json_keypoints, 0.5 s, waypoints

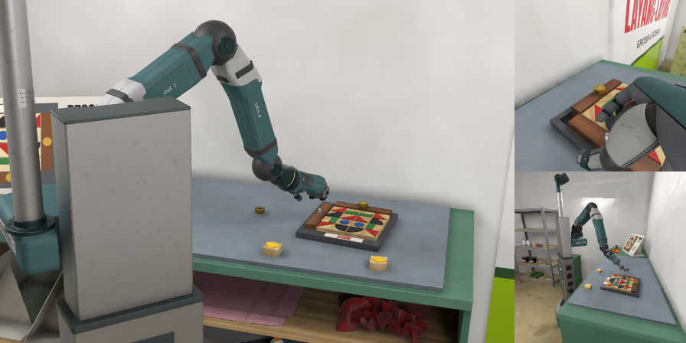R 202 -628 89, 56 -37 -74, -52 -85 4, 28, tips 15 17 124, 15 78 126, 6 44 74. Base. Camera -1351 439 821, 82 -47 -33, -49 -87 2
{"arm": {"points": [134.8, -582.9, 177.6, 214.9, -607.1, 88.2, 189.7, -648.5, 90.0], "thumb": [14.9, 17.5, 124.2], "index": [14.6, 78.3, 125.6], "middle": [6.5, 43.5, 73.9]}, "base": [0.0, 0.0, 0.000]}

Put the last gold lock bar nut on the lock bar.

{"arm": {"points": [221.0, -573.0, 201.9, 260.1, -566.9, 86.1, 256.0, -614.1, 92.1], "thumb": [15.4, 17.5, 124.2], "index": [15.0, 77.4, 125.6], "middle": [6.5, 43.5, 73.3]}}
